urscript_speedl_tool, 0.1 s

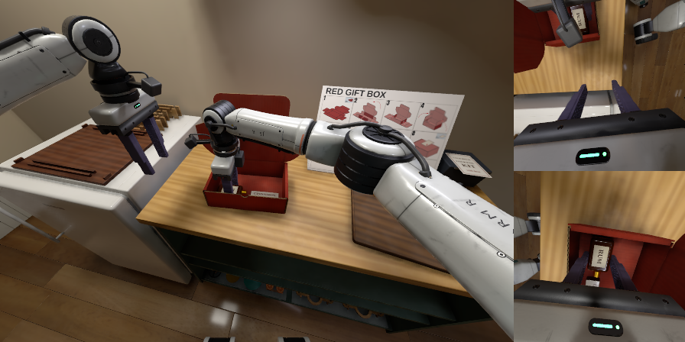R -80 436 363, 1 100 0, 11 0 99, 51. L -271 296 351, 0 100 0, -12 0 -99, 60. Base. Head 0 43. Camera 458, 0 69 73, 100 0 0

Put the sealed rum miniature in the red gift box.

speedl(in_tool([0.001, 0.002, 0.004, 0.00, 0.00, 0.00]), a=5) # right
rq_move(133) # right
speedl(in_tool([0.000, 0.000, 0.000, 0.00, 0.00, 0.00]), a=5) # left
rq_move(135) # left
set_base([0.000, 0.000, 0.00])
set_head([0.00, 0.00])
